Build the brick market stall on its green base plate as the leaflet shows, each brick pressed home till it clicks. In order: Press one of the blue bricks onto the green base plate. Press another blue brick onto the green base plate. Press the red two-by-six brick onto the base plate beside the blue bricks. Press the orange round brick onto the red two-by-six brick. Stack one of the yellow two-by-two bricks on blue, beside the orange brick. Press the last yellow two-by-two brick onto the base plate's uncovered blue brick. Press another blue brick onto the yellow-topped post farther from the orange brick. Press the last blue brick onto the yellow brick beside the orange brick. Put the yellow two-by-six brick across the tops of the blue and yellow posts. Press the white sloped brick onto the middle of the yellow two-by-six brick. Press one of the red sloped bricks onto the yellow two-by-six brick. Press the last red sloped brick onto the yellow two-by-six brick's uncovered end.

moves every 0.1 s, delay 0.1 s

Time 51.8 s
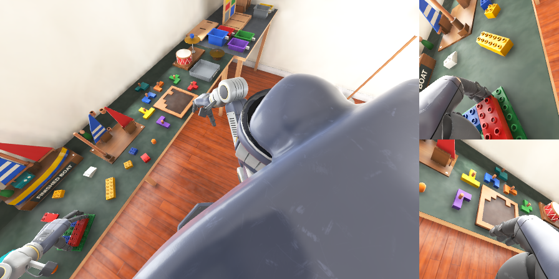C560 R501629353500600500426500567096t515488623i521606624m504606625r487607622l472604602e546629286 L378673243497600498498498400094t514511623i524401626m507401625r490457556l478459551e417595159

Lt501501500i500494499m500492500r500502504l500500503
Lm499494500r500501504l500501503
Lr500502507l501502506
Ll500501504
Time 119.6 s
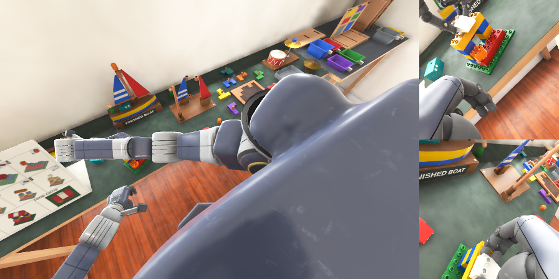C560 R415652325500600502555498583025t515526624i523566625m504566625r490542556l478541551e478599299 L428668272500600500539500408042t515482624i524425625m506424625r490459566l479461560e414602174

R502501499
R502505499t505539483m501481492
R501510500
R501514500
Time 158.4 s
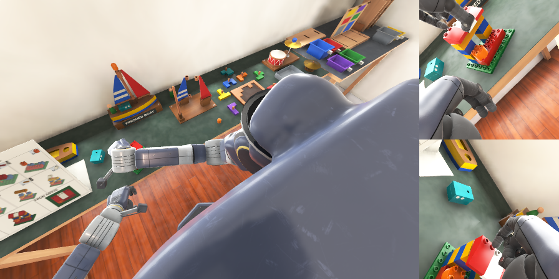C560 R418652313497597522416486552036t515512613i515582613m506543574r490540565l478539559e518623305 L428669272500600500539500408042t515482624i524425625m506424625r490459566l479461560e414603174

R501510499501500501500
R500510501
R501511500
R502513500
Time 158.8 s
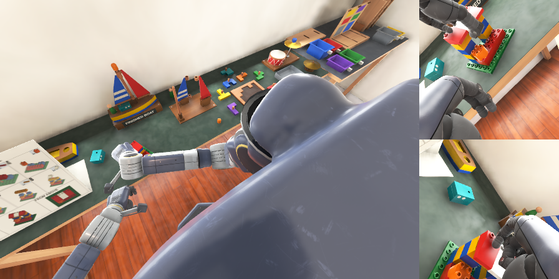C560 R419655313493597524417481552036t515512613i515581612m506543574r490540566l479539559e521624304 L428669272500600500539500408042t515482624i524425625m506424625r490459566l479461560e414603174

R502513500i500503502
R502512499i500503503
Ri500503504
hold
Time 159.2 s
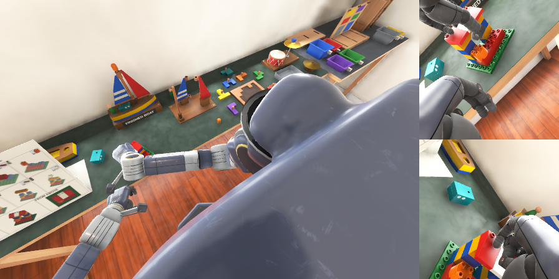C560 R418656313491596525417479552036t515511613i515581611m506543574r490540566l479539559e521625303 L428669272500600500539500408042t515482624i524425625m506424625r490459566l479461560e413603174

Ri500503505
R502506500i500504505
R502496500
R501488501i500504504
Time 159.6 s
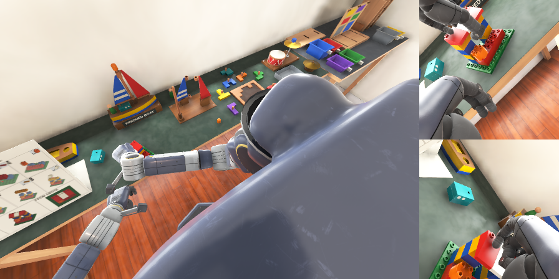C560 R419655313492596525417479552036t515511613i515582614m506543574r490540566l479539559e521625303 L428669272500600500539500408042t515482624i524425625m506424625r490459566l479461560e413603174

R500480501i500502501
R508474501i500498498
R520472503
R532473506i500498498
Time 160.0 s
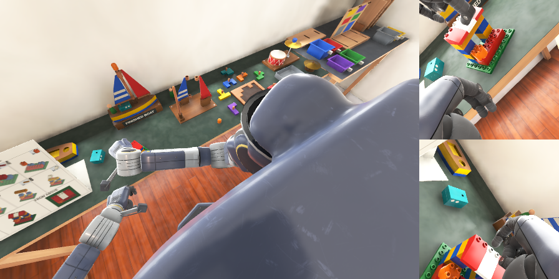C560 R422647313494597524417482552037t515512613i515584615m506543574r490540566l479539559e521624304 L428669272500600500539500408042t515482624i524425625m506424625r490459566l479461560e414603174

R541475508i500499499e527509485
R545477507
R544480506
R539484504
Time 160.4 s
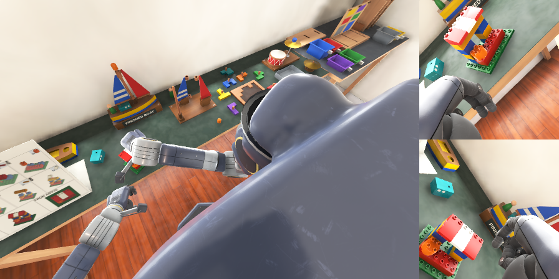C560 R439636316494597524417482552036t515512613i515582614m506543574r490540566l479539559e532627297 L428668272500600500539500408042t515482624i524425625m506424625r490459566l479461560e414602174

R533488502
R523492501
R511496501
hold
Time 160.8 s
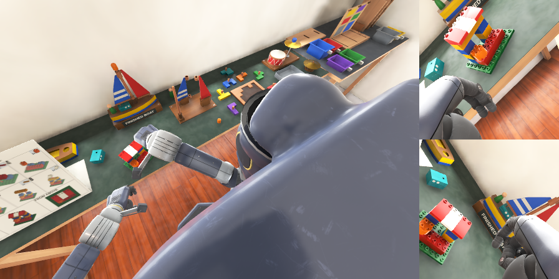C560 R451631318494597524417482552036t515511613i515582613m506543574r490540566l479539559e539630281 L428668272500600500539500408042t515482624i524425625m506424625r490459566l479461560e413603174

hold
hold
hold
R501500498
hold
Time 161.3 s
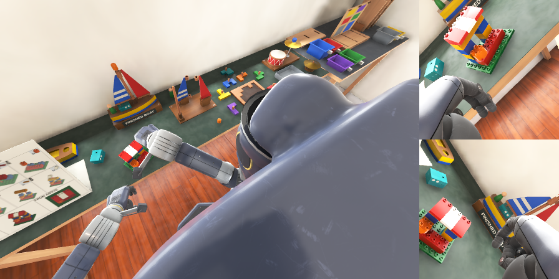C560 R451631318494597524416482552036t515511613i515582613m506543574r490540566l479539559e539630280 L428668272500600500539500408042t515482624i524425625m506424625r490459566l479461560e413603174

hold
R501500499
hold
hold
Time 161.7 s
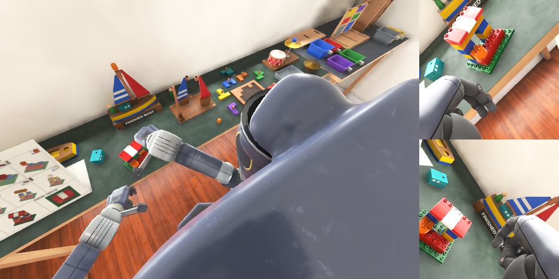C560 R451631317494597524416482552036t515511613i515582613m506543574r490540566l479539559e539630280 L428668272500600500539500408042t515482624i524425625m506424625r490459566l479461560e413603174

R501500500
hold
hold
hold
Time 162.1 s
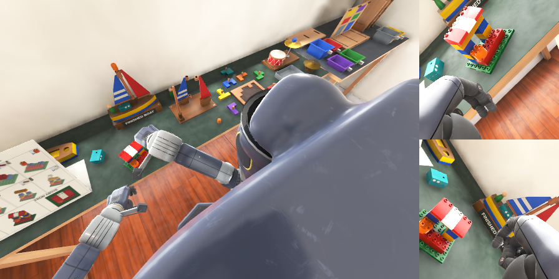C560 R451631317494597524416482552036t515511613i515582613m506543574r490540566l479539559e539630280 L428668272500600500539500408042t515482624i524425625m506424625r490459566l479461560e413603174

done
